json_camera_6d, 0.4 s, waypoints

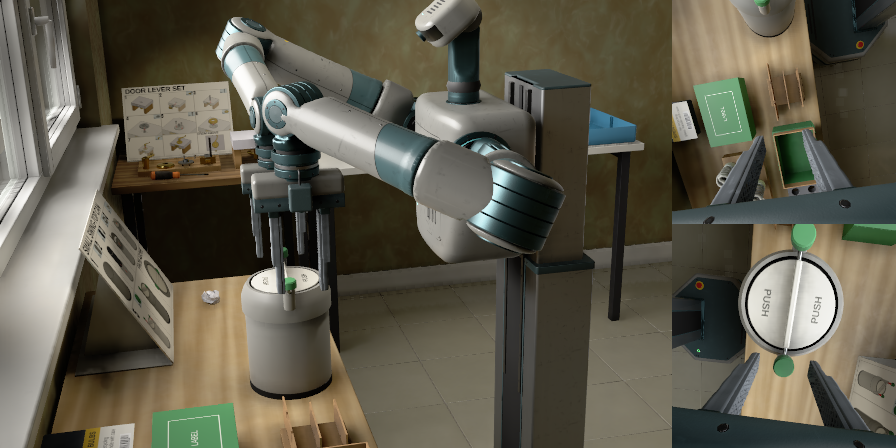R -107 47 1683, 4 95 31, -99 8 -12, 67. L -50 86 1299, 3 95 31, 99 -8 13, 52. Base. Camera 804, -4 -95 -31
{"right": {"position": [-0.107, 0.047, 1.683], "rotation": [0.139, 0.302, -0.943, -0.990, 0.076, -0.121], "gripper": 0.067}, "left": {"position": [-0.050, 0.086, 1.299], "rotation": [-0.145, -0.302, 0.942, 0.989, -0.077, 0.128], "gripper": 0.052}, "base": [0.000, 0.000, 0.000]}

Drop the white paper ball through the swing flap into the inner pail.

{"right": {"position": [-0.107, 0.047, 1.684], "rotation": [0.139, 0.304, -0.943, -0.990, 0.079, -0.121], "gripper": 0.086}, "left": {"position": [-0.050, 0.087, 1.299], "rotation": [-0.145, -0.302, 0.942, 0.989, -0.077, 0.128], "gripper": 0.052}, "base": [0.000, 0.000, 0.000]}
